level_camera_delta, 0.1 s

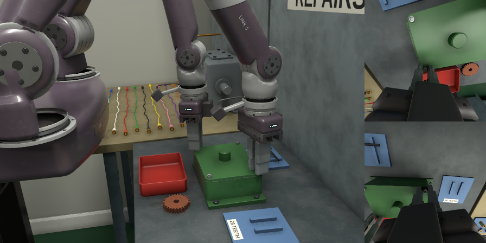R 144 353 663, 0 100 -1, 37 -1 -93, 16. L 14 353 799, 0 100 0, -26 0 -96, 16. Base. Camera 428, -2 34 94, 100 6 0

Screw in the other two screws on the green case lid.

R500500500501441500500 L500500500499441500500 B500500500
